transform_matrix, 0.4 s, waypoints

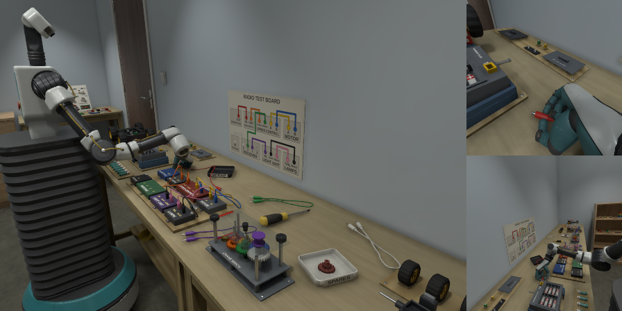R 490 -275 -3, -25 45 -86, 88 48 0, 2, tips 17 34 107, 18 58 108, 6 43 74, -10 40 66, -22 39 60. Base. Camera -110 -1652 533, 54 78 -31, 82 -57 -3
matrix: -0.408 0.879 -0.246 0.490 0.756 0.476 0.450 -0.275 0.512 -0.002 -0.859 -0.003; gripper: 0.002; thumb: 0.017 0.034 0.107; index: 0.018 0.058 0.108; middle: 0.006 0.043 0.074; ring: -0.010 0.040 0.066; little: -0.022 0.039 0.060
base: 0.000 0.000 0.000

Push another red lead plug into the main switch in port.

matrix: -0.407 0.879 -0.248 0.490 0.756 0.476 0.449 -0.275 0.513 -0.004 -0.858 -0.004; gripper: 0.000; thumb: 0.020 0.054 0.094; index: 0.023 0.038 0.094; middle: 0.006 0.043 0.070; ring: -0.010 0.040 0.062; little: -0.020 0.039 0.056
